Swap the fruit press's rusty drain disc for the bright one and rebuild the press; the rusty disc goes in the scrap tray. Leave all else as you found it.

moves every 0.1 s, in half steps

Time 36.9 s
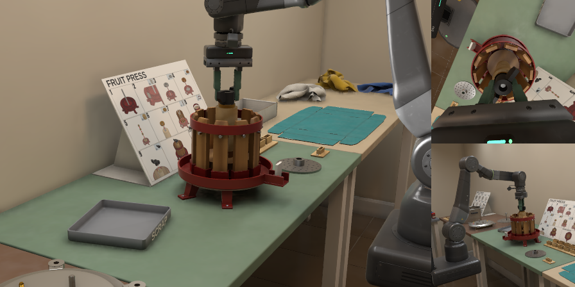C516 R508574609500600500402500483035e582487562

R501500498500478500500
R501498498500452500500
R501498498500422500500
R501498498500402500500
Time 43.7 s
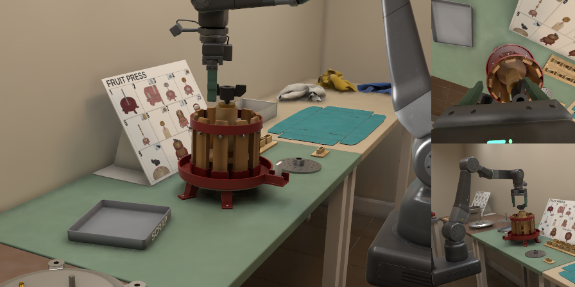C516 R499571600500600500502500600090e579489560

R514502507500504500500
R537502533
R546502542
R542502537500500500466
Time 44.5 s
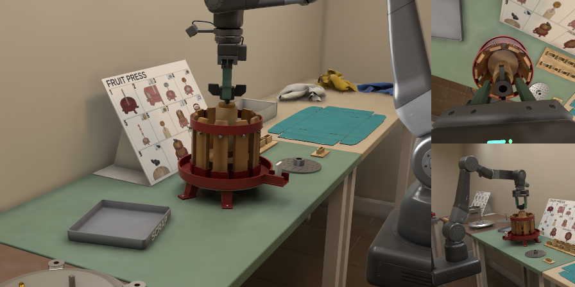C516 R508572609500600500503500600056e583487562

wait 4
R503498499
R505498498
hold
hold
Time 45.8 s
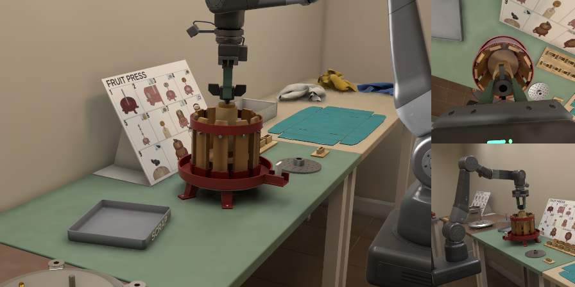C516 R508572609500600500501500600035e584487562

R501500496500442500465
R501500496500416500500
R501500496500400500500
R501500496500394500500
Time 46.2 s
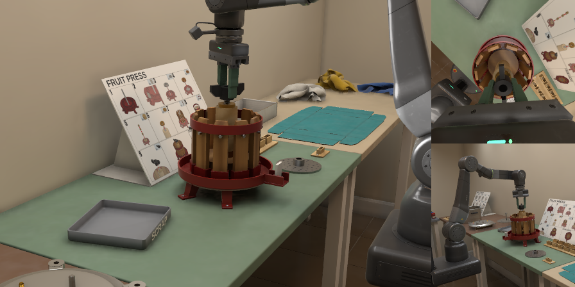C516 R508572609500600500442500581035e583487562

R501500496500394500500
R502500494500394500500
R502500494500394500500
R502500494500394500500
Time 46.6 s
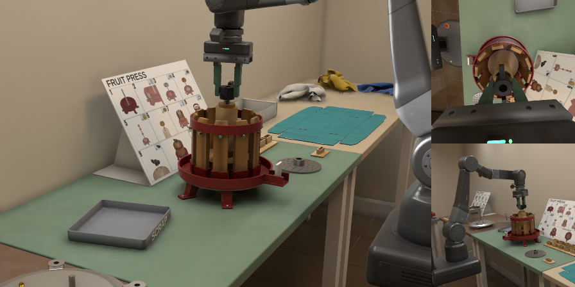C516 R508572609500600500401500517035e584487562

R501500496500396500500
R501500496500400500500
R502498494500424500500
R504494495500462500500
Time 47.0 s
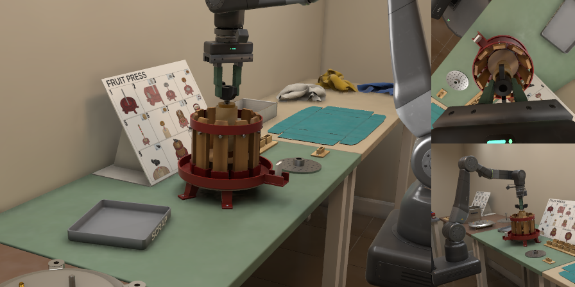C516 R508572609500600500410500457035e584487562

R504490495
R504484495
R502482494
R501484496
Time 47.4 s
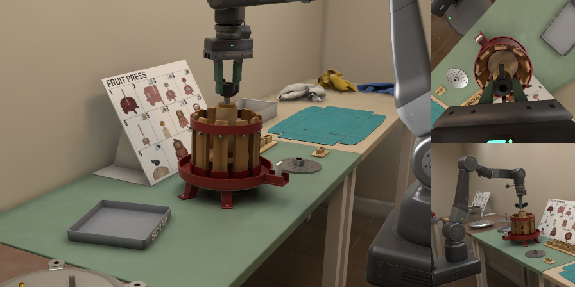C516 R508569609500600500411500455035e584487561

R502488501
R502492501
hold
hold
hold
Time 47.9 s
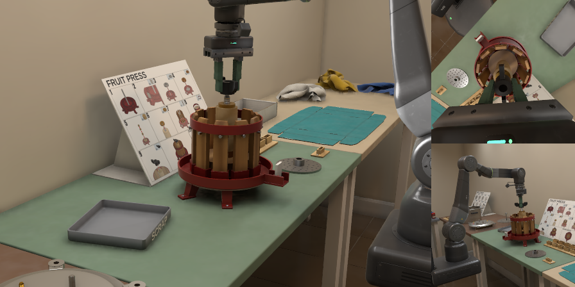C516 R508568609500600500411500455035e584487561

R508484501500496500500
R518476502500492500500
R540486506500484500500
R564508511500476500500
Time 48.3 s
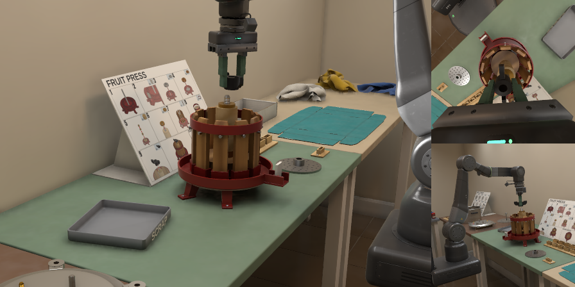C516 R512566610500600500414500450035e588485561

R588522517500464500500
R603534520500456500500
R605550521501450498500
R597568520501448498500
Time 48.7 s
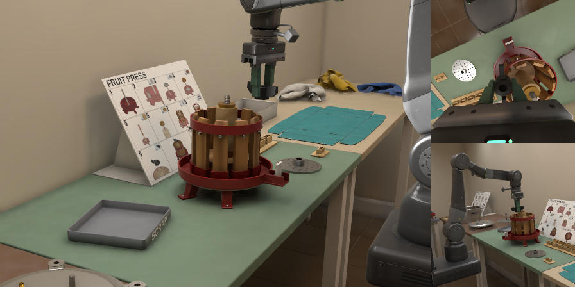C516 R532574614500600500433500425035e599482559

R579588518501448498500
R563602514500448500500
R549610511500448500500
R541612511500450500500
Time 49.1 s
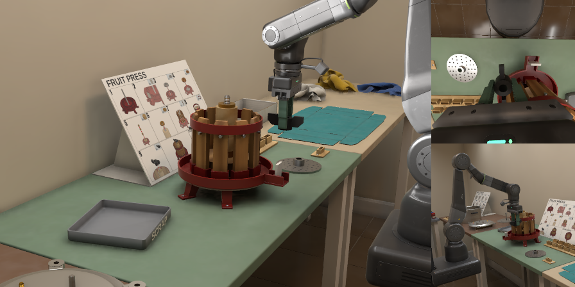C516 R547595618500600499467499406035e598483562

R536610511502454501500
R535602510502458501500
R525584507500468500500
R516566504501478498500
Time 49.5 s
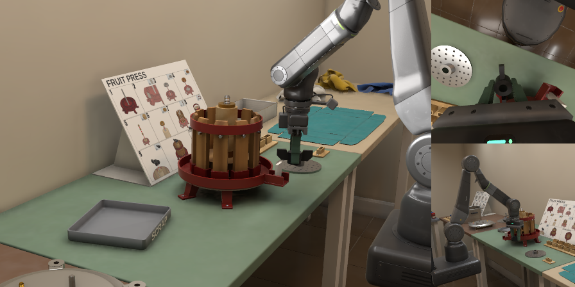C516 R553618620500600500496500400035e588488572

R508548501
R504532499500496500500
R503518499
hold
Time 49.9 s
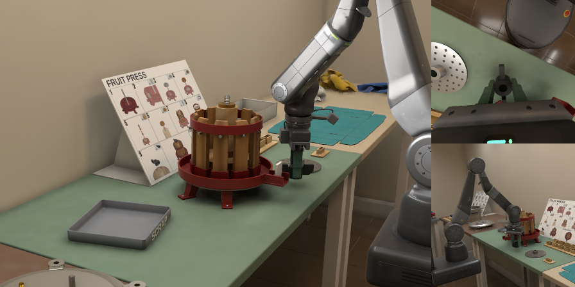C516 R554626621500600500502500400035e583491577

R501500498
hold
hold
hold
R501508498502500501500
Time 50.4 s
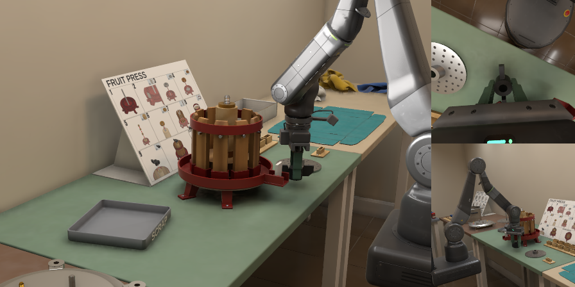C516 R554626620500600500502500400035e582491577

R501518498
R500520500
R500514500500500500515
R501506498
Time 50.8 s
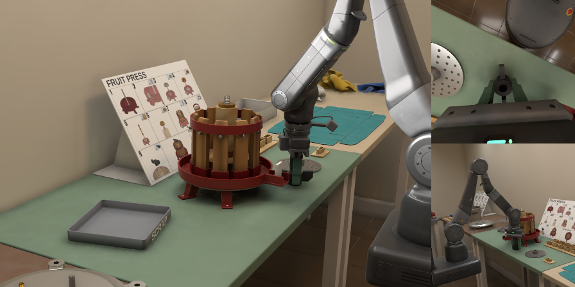C516 R554631621500600500502500400035e579493579

hold
R501498498
hold
hold
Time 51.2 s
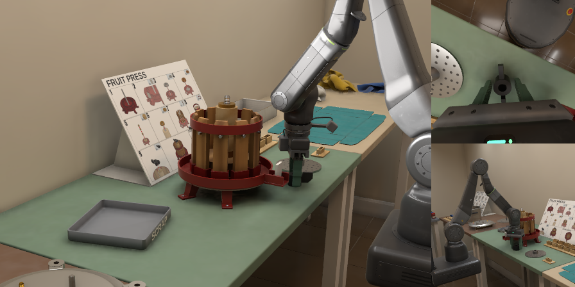C516 R554631620500600500502500400050e579493579

hold
hold
R503476499
R501450498500498500500
R493426489500494500500
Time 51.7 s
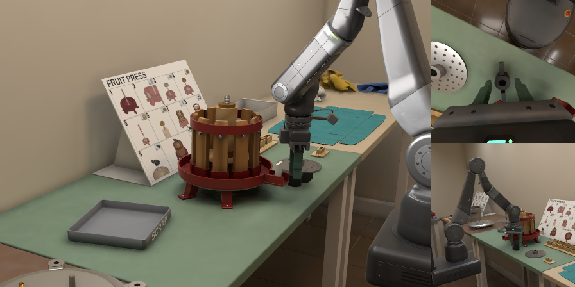C516 R554624620500600500503500400050e583490577

R487412478500488500462
R478402462500480500500
R469396450500472500500
R463394444500468500500
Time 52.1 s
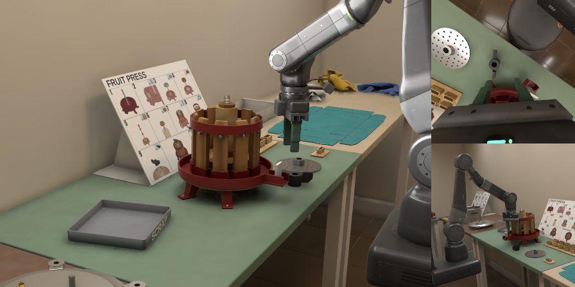C516 R549602612500600501520501402050e596484563

R459394443500468500500
R451400442497468501500
R441410440497468501500
R431424443498470499500
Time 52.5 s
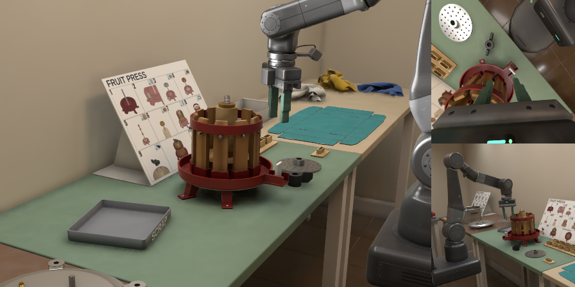C516 R537582599500600500542501409034e606481553

R429440449500472500500
R440466461500478500500
R456490474498484499500
R475512487
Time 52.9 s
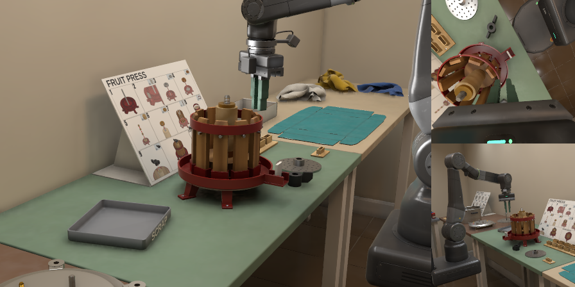C516 R526576591501600500555500417012e602481552

R491524495499498502500
R500522500
R500510500
hold
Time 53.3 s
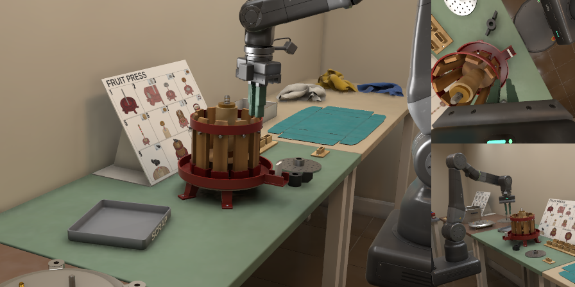C516 R525579591500600500555500417012e600482553

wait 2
R502502501
R502506501
R501510503
R502512501
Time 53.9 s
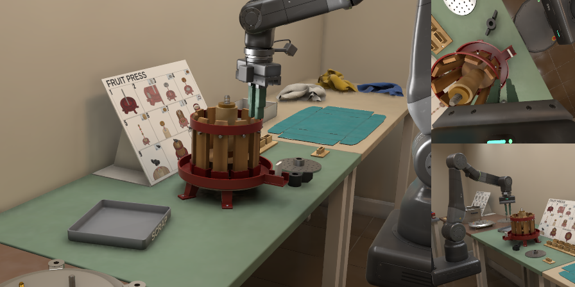C516 R525581591500600500555500417012e599482553

R502510501
R500510500
R498508499
R496504499500498500500
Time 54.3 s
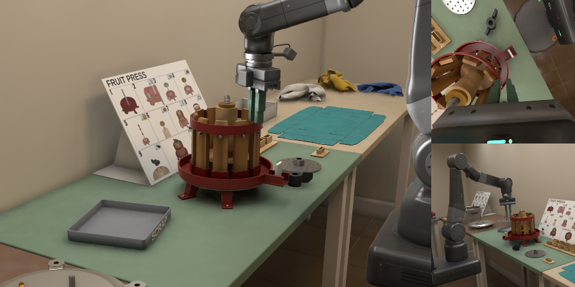C516 R525583591500600500555500417012e598482554

R496500501500490500500
R496500505500480500500
R499502508500478500500
R499502508500482500500
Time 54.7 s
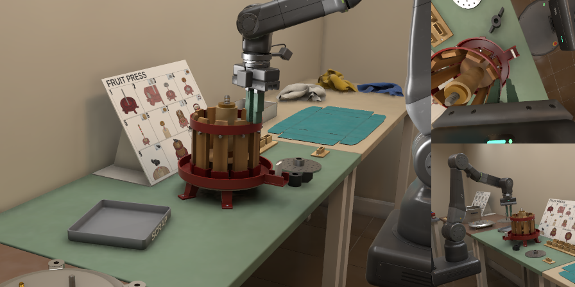C516 R524583592500600500565500424012e597482554

R500502506500488500500
R501506503500494500500
R503508499
R503510499
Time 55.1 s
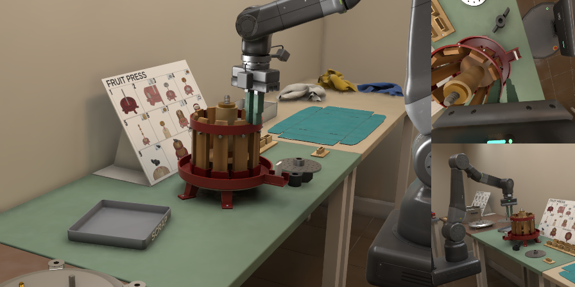C516 R524585593500600500569500428012e596483554

R503510499
R501510498
R501508498
R503510499
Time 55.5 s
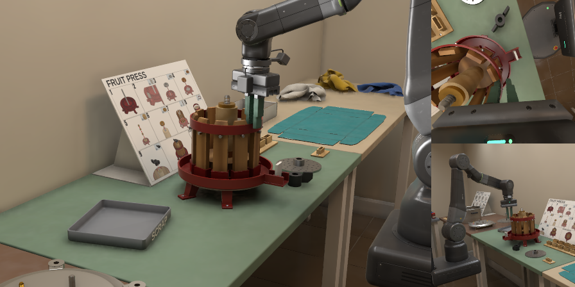C516 R524587593500600500569500428012e595483555

R503508499
hold
hold
R502500501500500500488
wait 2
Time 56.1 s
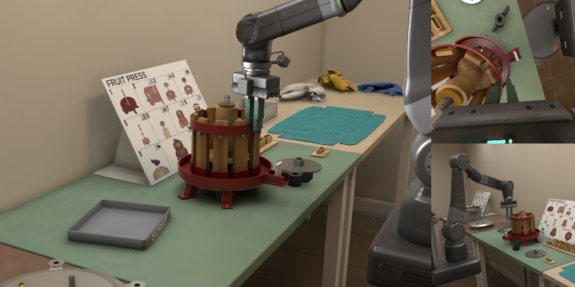C516 R524588593500600500569500428012e595483555

hold
hold
hold
hold
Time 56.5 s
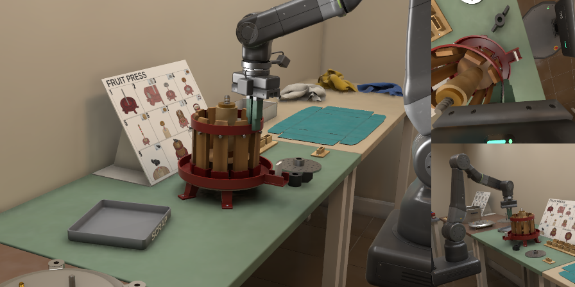C516 R524588593500600500569500427004e595483555

hold
R501478498
R501458498
R501446498
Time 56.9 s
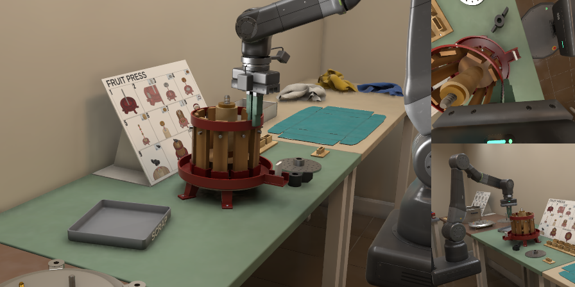C516 R524584593501600499569499428004e596483554

R501440492
R500438470
R498438446
R498438418
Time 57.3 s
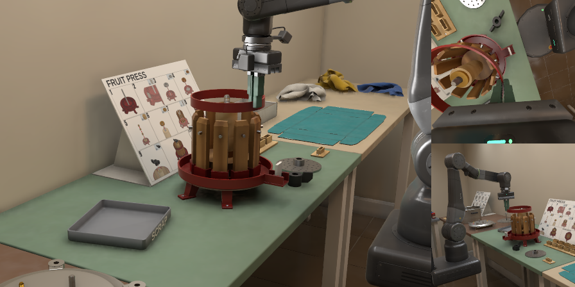C516 R524572587501600500569499427004e603481551

R499442397
R499466385
R501496379
R504532384
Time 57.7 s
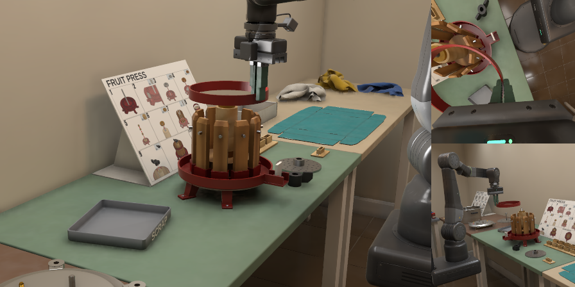C516 R524565563501600500569500427004e611480547

R503558391
R500576400
R495586407
R489594413
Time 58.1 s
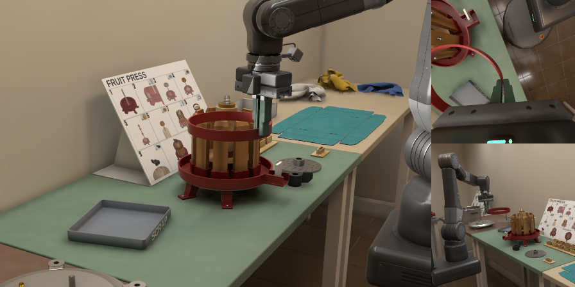C516 R524580541501600500569500428004e607481544

R485598418
R478600426
R471602432
R467602439
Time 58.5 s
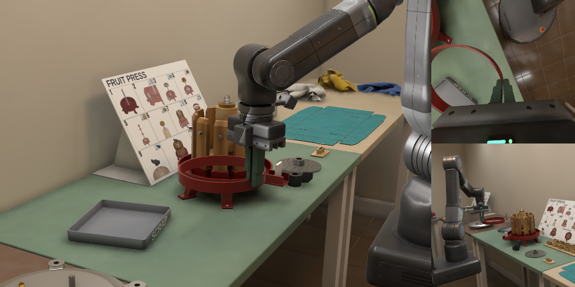C516 R519601524501600500569499428004e590485536

R467600445
R473586458
R482568472
R491550488
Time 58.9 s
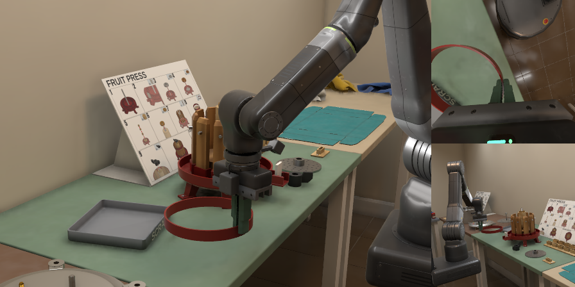C516 R513620514501600500569499428004e574492526

R497536497
R501520503
R501508503
hold
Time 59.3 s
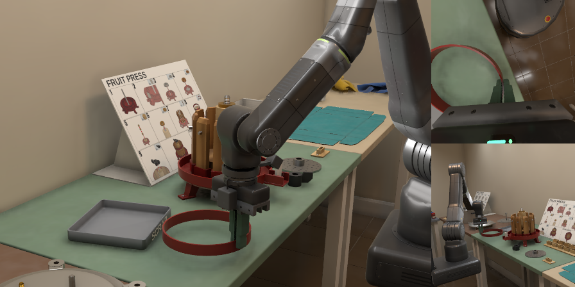C516 R513625514501600499569499428004e570495524

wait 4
R501496503501500503500
hold
hold
hold
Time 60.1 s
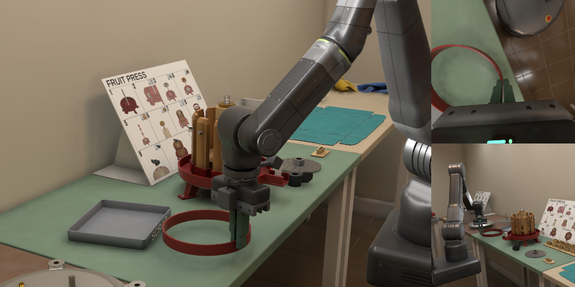C516 R513625514500600500569500428004e570495524

R501510503504500501500
R501520503
R501520503
R501512503499500502516
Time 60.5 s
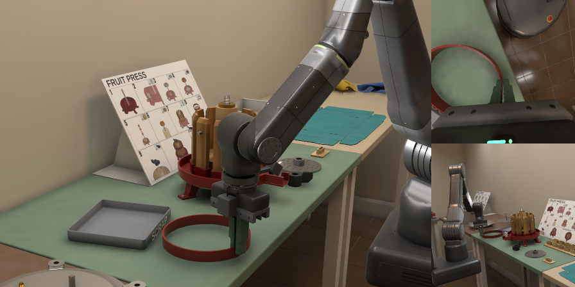C516 R513629514500600501569500428004e568496522

R502506501
R502502501
hold
hold
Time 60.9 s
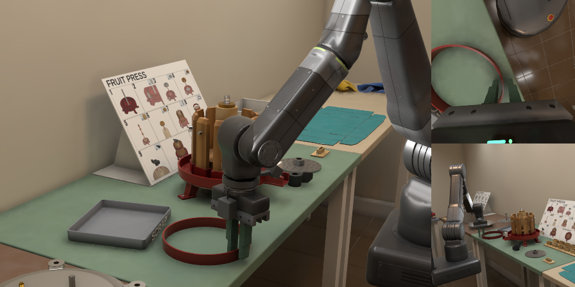C516 R513630514500600500569500428020e567497522

hold
hold
hold
R501476503
R502454507500498500520
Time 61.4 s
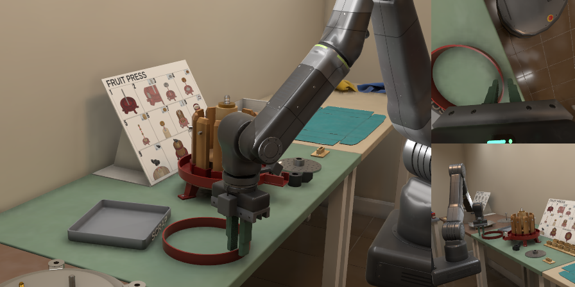C516 R513627514499600500569501428020e568496523

R503442527500496500500
R504442548500492500500
R502438575500488500500
R503432592500486500500
